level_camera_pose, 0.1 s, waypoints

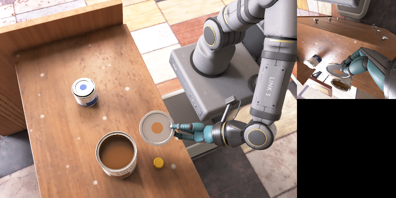R 99 616 224, -98 3 21, 2 100 -2, 0, tips 12 31 104, 19 41 105, 3 45 105. Camera 735, 4 89 45, 100 -5 0
R525654306402503521502600498000t500500500i500500500m500500500

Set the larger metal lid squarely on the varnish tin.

R515648295403501524501600500000t504515494i498492496m500496498
